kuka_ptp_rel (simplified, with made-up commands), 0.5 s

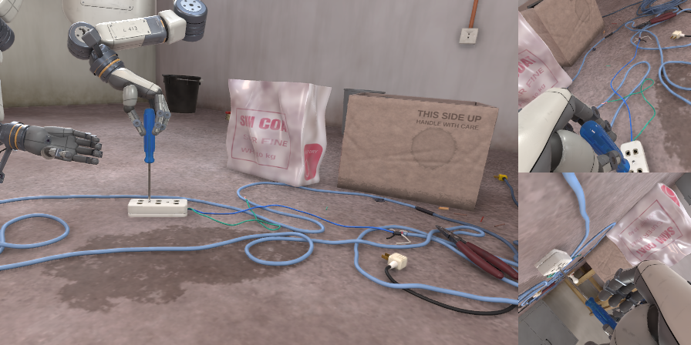R joints 26 20 -79 31 -5 66 -73, 391 -25 122, 74 67 3, -64 72 -28, 50, tips 15 14 124, 21 79 125, 4 79 125, -12 80 122, -27 82 109. L joints 50 10 -86 72 28 -114 167, 429 120 193, 25 13 -96, 14 -98 -10, 11, tips 16 -34 123, 21 -58 126, 6 -61 124, -13 -52 122, -28 -55 109. Torso joints 15. Camera 1246 157 329, -93 25 -26, 24 97 7

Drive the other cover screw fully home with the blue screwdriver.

R: PTP_REL {A1 -0.03, A2 0.36, A3 0.01, A4 0.70, A5 0.00, A6 -0.35, A7 0.07}
R: GRIP(49.9)
L: PTP_REL {A1 4.22, A2 14.16, A3 -13.87, A4 22.78, A5 -9.25, A6 13.33, A7 -14.02}
L: GRIP(0.5)
